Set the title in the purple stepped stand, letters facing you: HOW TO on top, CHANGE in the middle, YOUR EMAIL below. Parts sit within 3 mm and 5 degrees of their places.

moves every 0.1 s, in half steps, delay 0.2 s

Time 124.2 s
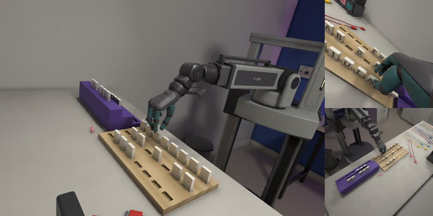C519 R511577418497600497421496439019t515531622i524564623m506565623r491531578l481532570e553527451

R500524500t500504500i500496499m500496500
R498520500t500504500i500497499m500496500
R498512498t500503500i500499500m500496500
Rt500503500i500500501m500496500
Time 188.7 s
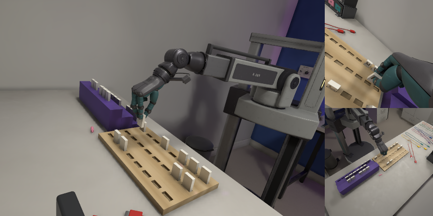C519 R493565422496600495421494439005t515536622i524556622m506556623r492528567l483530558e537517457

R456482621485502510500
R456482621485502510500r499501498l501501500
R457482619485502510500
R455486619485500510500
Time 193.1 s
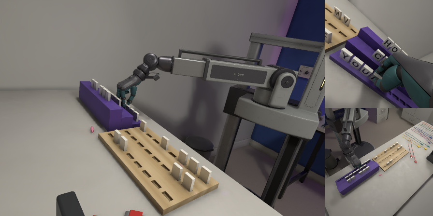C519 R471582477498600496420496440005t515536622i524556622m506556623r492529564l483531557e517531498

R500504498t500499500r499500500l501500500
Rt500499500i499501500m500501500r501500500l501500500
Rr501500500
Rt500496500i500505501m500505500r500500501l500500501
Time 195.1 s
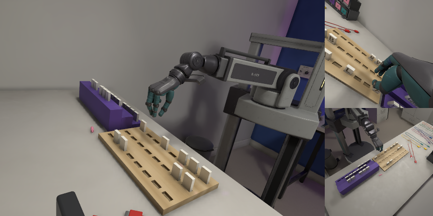C519 R510566423493600494421491440019t515531622i523564623m506564622r492531578l482532570e555520456

R572502396501500496500
R572502396502500496500
R564514405
R555532418501498496500
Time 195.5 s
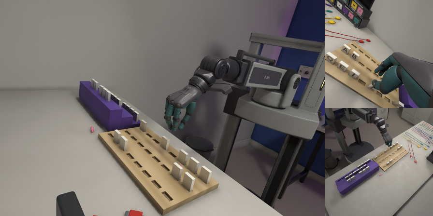C519 R526567399495600496421494439019t515531622i523564623m506564622r492531578l482532570e567519437

R535544446
R515544476
R503530492
R498512500
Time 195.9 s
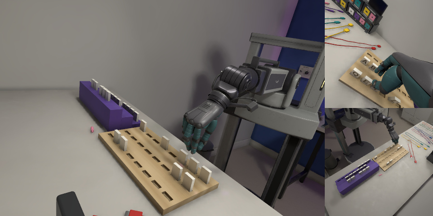C519 R539574381497600498421497439019t515531622i523564623m506564622r492531578l482532570e576525421

hold
hold
R498500500
hold
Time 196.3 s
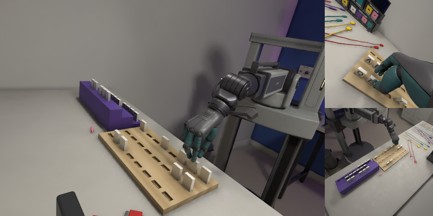C519 R539577381498600498421497439019t515531622i523564623m506564622r492531578l482532570e576527421

hold
R498502502
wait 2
R498512500t500502500i500498500
R500524500t500505500i500494499m500497501
R500526500t500506500m500496501
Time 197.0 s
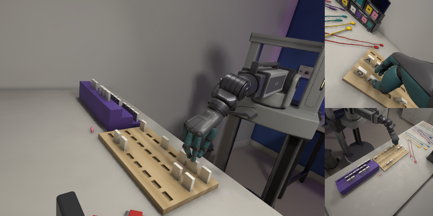C519 R539577381498600497421497439019t515531622i523564623m506564622r492531578l482532570e576527421

R498522500t500505500i500495499m500495500
R498512500t500505500i500496499m500494500
Rt500500499i501500500m500494499
Rt500502499m500499500
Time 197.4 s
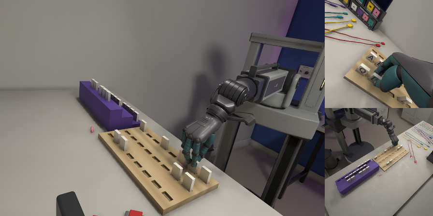C519 R539582381498600498421497439009t515536622i523559622m506560623r492531578l482532570e576531421

Rt501509496i499497499m500497498r500500499
Rt502517494i498493498m499495497r500499496l501499497
Rt502520492i498491497m499491495
R498500500t502518493r500499496l502499496
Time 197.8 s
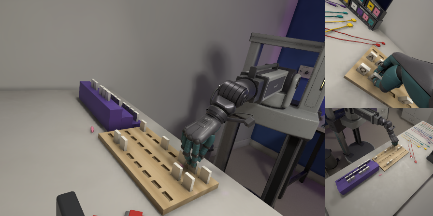C519 R539582382498600497421497439007t515536622i524558622m506558623r492531578l482532570e576531421

Rr500499496l502500496
R498496500r500499496l502500496
R498480500r500499496l501499496
R498456500r500499496l500499496
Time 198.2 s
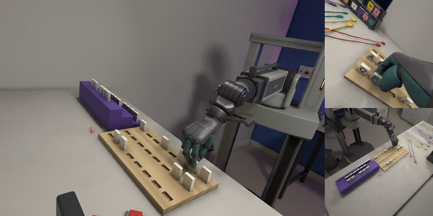C519 R539582382498600497421497439005t515538622i523558622m506558622r492530574l483531565e576531421

R496428503
R489410511r500499496l500500497
R464424542498502502500r500499496
R436452575496502501500
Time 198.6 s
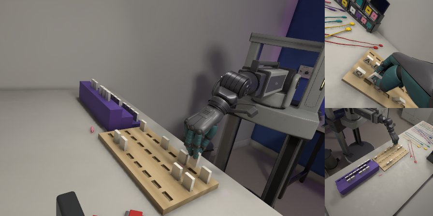C519 R539573382497600498421496439005t515538622i523558622m506558622r492529570l483530560e576523422

R422480593496500503500r500500497l500501499
R417496598493500505500
R419504599493502505500
R421504601493502505500r500501498
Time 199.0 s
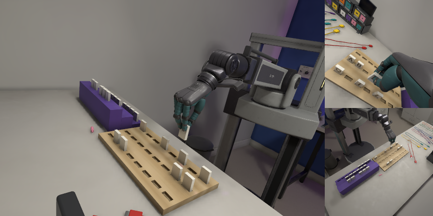C519 R527561396496600495421494439005t515538622i523558622m506558622r492528566l483530558e567515435

R424506603491502505500
R428506606491502507500
R430504606491504507500
R430504606491504507500
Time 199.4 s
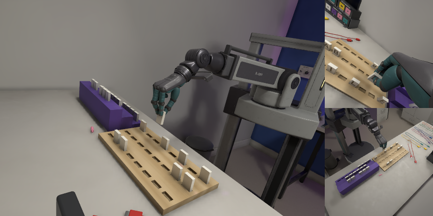C519 R507562422492599487421486441005t515538622i523558622m506558622r492529565l483531557e552518461

R430504608491502505500
R430504608491502505500
R432504606493502507500
R432504606493502507500
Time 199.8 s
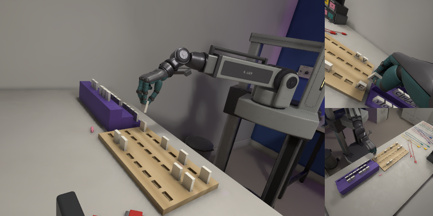C519 R492562446487597479420477444005t515538622i523558622m506557622r492529565l483531557e541521482

R432504604493502505500
R432506606494502503500t501517493r499500498l501500500
R432510604496502503500
R433516602496502503500
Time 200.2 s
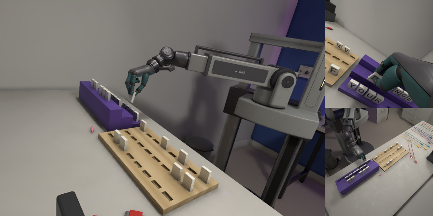C519 R478563467483595474421471446005t515538622i523558622m506557622r492529565l483531557e531523498

R445538584
R460558561
R478558533
R493546509
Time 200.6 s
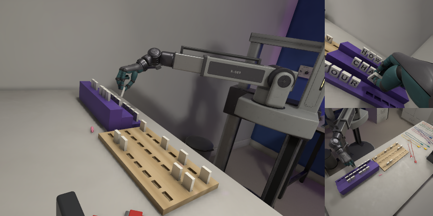C519 R464568489481594470421467448005t514538622i523558622m506558622r492529564l483531556e518529518

R500526498
hold
R500500498
hold
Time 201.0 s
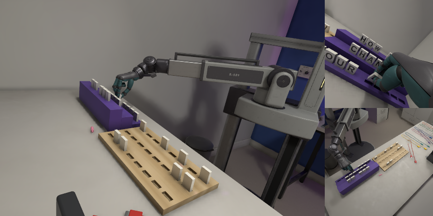C519 R462578494481594470421467448005t514538622i523558622m506558622r492529564l483531556e515537521

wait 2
R501498496
hold
R501500496
hold
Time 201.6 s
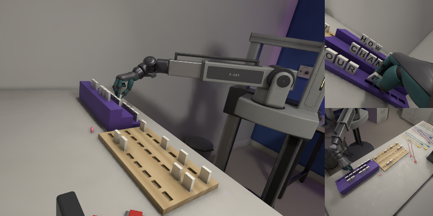C519 R462578494481594471421468448005t514538622i523558622m506558622r492529564l483531556e515537521

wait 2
R502502498
R504504497
R504506499
R504506501
R504506501
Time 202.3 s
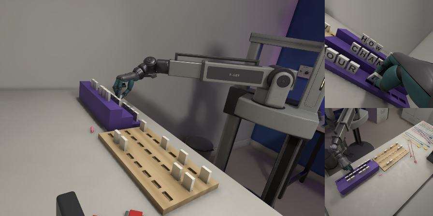C519 R462578493481594471421468448005t514538622i523558622m506558622r492529564l483531556e516537521

R502504502
R500504502501498496500
R496504499505498493500
R494502497509498489500
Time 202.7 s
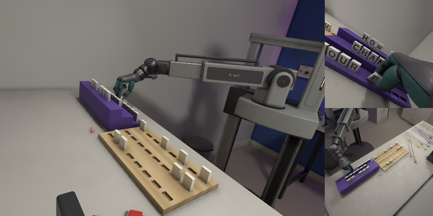C519 R463580494481594471421468448005t514538622i523558622m506558622r492529564l483531556e516539522

R493502491516498488500
R494504487522498487500
R494504487522498489500
R494506487519500490500
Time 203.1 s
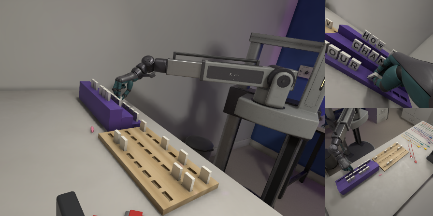C519 R462580494488597477420477445005t514538622i523557622m506558622r492529564l483531556e512536520

R496508487517500494500
R497506490514500498500
R499502494510500499500
hold
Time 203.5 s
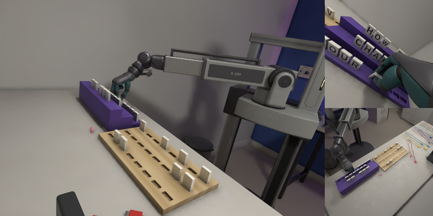C519 R461582492496600491419491442005t514538622i523557622m506558622r492529564l483531556e508532513

hold
R502502500491500511500t501513495i499493498m500493497r500500499
R504504501485500520500t500505498i500498499m500497499l500500501
R504502501490500515500t500499500i499500500m500501500r499500500l499500500
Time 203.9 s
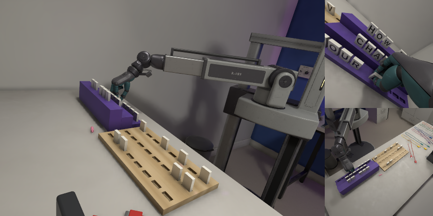C519 R461582491496600495419494442005t514538622i523557622m506558622r492529564l483531556e508532511

Ri500501500r499500500l501500500
Rt500499500m500501500r500500499l501500500
Rt500499500i500501500r501500500l501500500
Rt500498500i500502500m500503500
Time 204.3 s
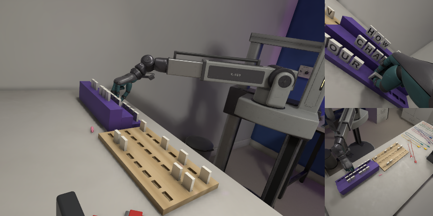C519 R462582492486598488420482443009t514536622i524559622m506559623r491529564l483531556e513535513

R500486498t500496500i500503500
R501464496i500503500m500503500r499500502l500500502
R502436488t501497500i500504501m500502500r499501505l500500505
R505414474502500498500m500502500r499501505l500501510
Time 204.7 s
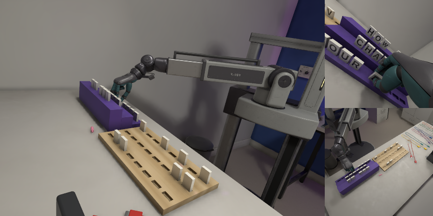C519 R462580492486598488420482443014t514533622i524562622m506562623r492529564l483531556e513532513

R514420441502498496500r500502509l500500506
R522442404502498496500l500501508
R529468383502500496500i500499500
R530488375502500496500r500501503l500501505
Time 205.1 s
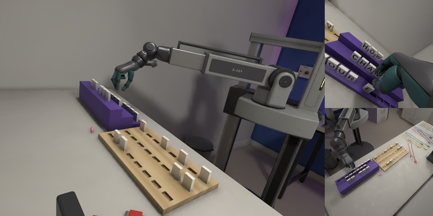C519 R463565485488599489420484442019t515531622i524565623m506564623r492530572l482531563e514520508

R530498373502498496500
R530500373504498497500l500501502
R530502373504498497500
R530502373503498494500
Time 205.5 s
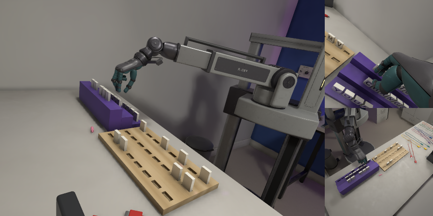C519 R470561458491599492420488441018t515531622i524564623m506564623r492531577l482532569e519515485

R530502373503498494500l500500501
R530502375502498496500
R530508375502500496500
R530516375502500496500
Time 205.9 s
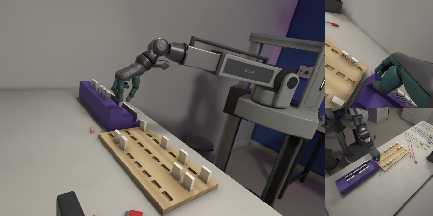C519 R477561431494600495420493440018t515531622i524564623m506564623r492531578l482532570e523514460

R526538394
R518560420500498498500
R510566451
R505556478
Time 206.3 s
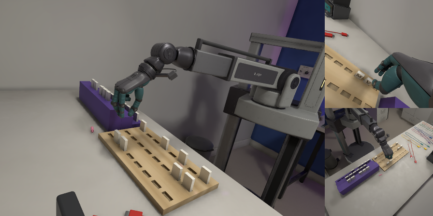C519 R483565404497600498420496440018t515531622i524564623m506564623r492531578l482532570e526517437

R503534494
hold
hold
hold
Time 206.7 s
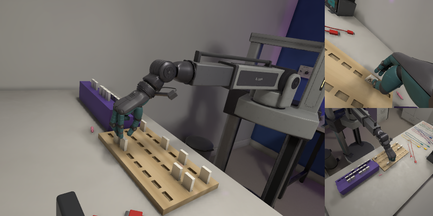C519 R485577398497600498421497439018t515531622i524564623m506564623r492531578l482532570e527527431

R498500500
hold
R498500502
R498500502
hold
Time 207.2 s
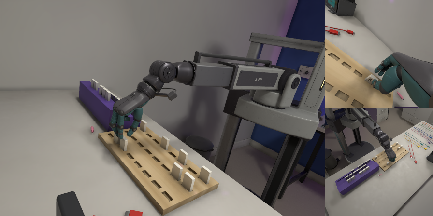C519 R485577398497600498421496439018t515531622i524564623m506564623r492531578l482532570e527527431

hold
R498512498t500502500i500498500m500498500
R498524498t500505500i500496499m500495500
R500524500i500496499
R500520500t500505500i500497499m500495500
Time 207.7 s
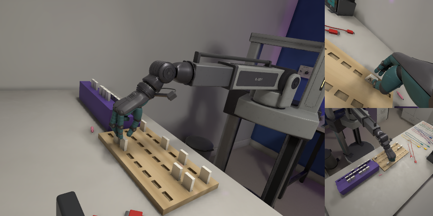C519 R484578398497600497421496439018t515531622i524564623m506564623r492531578l482532570e527528432

R500512500t500504500i500499500m500495500
Rt500499500m500495500
Rm500500499
Rm500501499
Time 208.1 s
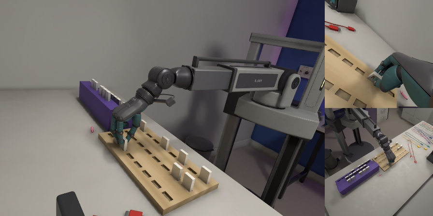C519 R485582398497600497421496439008t515536622i524560622m506558623r492531578l482532570e527531432

hold
hold
hold
hold
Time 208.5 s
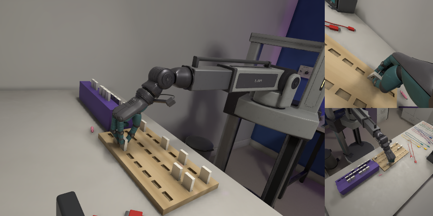C519 R485583398497600498421496439010t515534622i524560622m506559623r492531578l482532570e527531432

hold
R500500498t500502500i500504501
Rt501508497i499500500m500497499r500499499l501500499
Rt500502500i500502500m500499500r499500500l500500501
Ri500497499m500500501
Rt500499501
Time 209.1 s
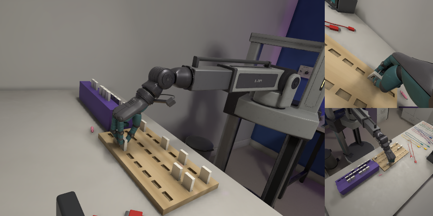C519 R485582398497600498421496439008t515537621i523561622m507559623r492531578l482532570e527531431

Ri500499500
Rm500500499
hold
Ri500499500
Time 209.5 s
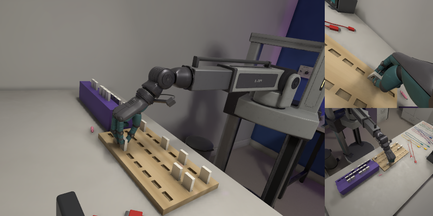C519 R485582398497600498421496439009t515535623i524560622m507559624r491531578l481532571e527531431

hold
hold
Ri500497499
Ri500496499
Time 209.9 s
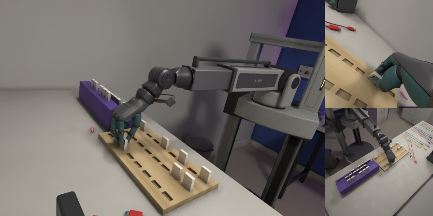C519 R485582398497600498421496439009t515535623i524560622m507559623r491531578l481532571e527531432

Ri501500500
Rt501509497i500501500m500497499r500500498l501500499
Rt502516494i499497500m499494498r501499496l502499497
Rt502519492i498493498m499491496l502499496
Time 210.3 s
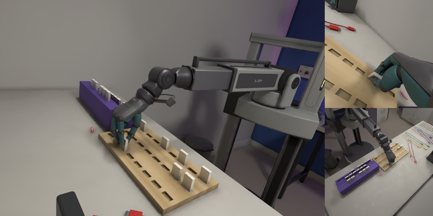C519 R485582398497600498421496439009t515535623i524559622m507559623r491531578l481532571e527531431

Rt501516493i498491498r500499496l502499496
Ri498490497r500499496l502500496
Rr500499496l502500496
Rr500499496l501499496
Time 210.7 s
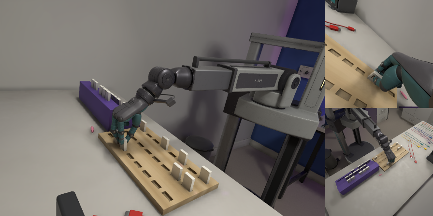C519 R485582398497600498421496439005t515539621i524559622m506559622r492530574l483531566e527531432

Rr500499496l500499496
R500492500i499492498r500499496
R500474500r500499496l500500498
R498448500r500499496l501501498
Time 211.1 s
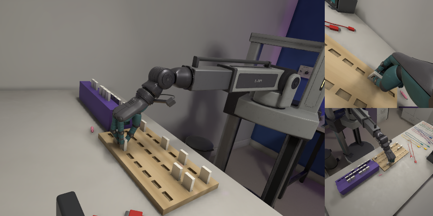C519 R485582398497600498421496439005t515539622i523559622m506558622r492529570l483530561e527531431

R498422502
R496408518r500500496l500501499
R485416555498500500500
R475436590494502503500
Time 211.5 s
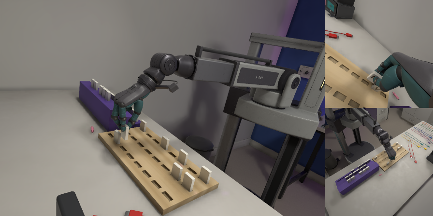C519 R484566400497600498421496439005t515538622i524558622m506558622r492528566l484531558e527518433

R470464611491502505500
R467488619491502505500
R465496620491502505500
R466498623491502505500
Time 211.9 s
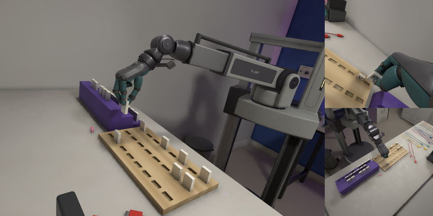C519 R479557419495600492420491440005t515538622i524558622m506558622r492528565l483531557e525511448

R466500623491502507500
R467500621489504507500
R467498621489504505500
R466498623491502505500
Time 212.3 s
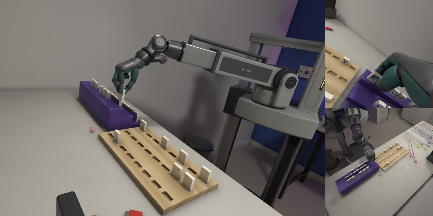C519 R470556450489598483420481443005t515538622i524558622m506558622r492528565l483531557e520514480

R467498621491502507500
R467498619491504507500
R467498621491504505500
R467506615493502505500
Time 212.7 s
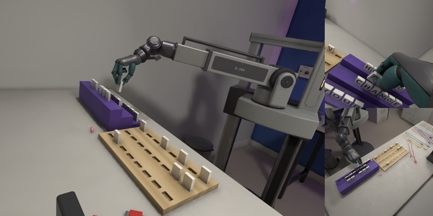C519 R464555474485596477420474446005t515538622i524558622m506558622r492528565l483531557e517516500

R471530603496502503500
R478558578496502501500
R487582537
R497588506
